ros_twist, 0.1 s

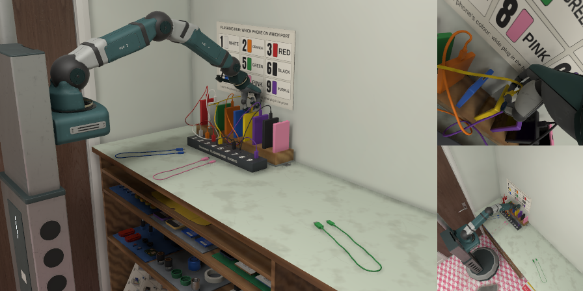R 816 42 170, 6 1 -100, 100 3 6, 2, tips 19 35 106, 19 58 108, 7 45 63. Base. Camera -550 -1573 732, 56 76 -32, 80 -60 -1

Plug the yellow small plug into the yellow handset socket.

twist: {linear: {x: 0.000, y: 0.000, z: 0.000}, angular: {x: 0.00, y: 0.00, z: 0.00}}
gripper: {position: 0.001}
thumb: {thumb_x: 0.000, thumb_y: 0.000, thumb_z: 0.000}
index: {index_x: 0.000, index_y: 0.000, index_z: 0.000}
middle: {middle_x: 0.000, middle_y: 0.000, middle_z: 0.000}
cmd_vel: {linear: {x: 0.000, y: 0.000}, angular: {z: 0.00}}
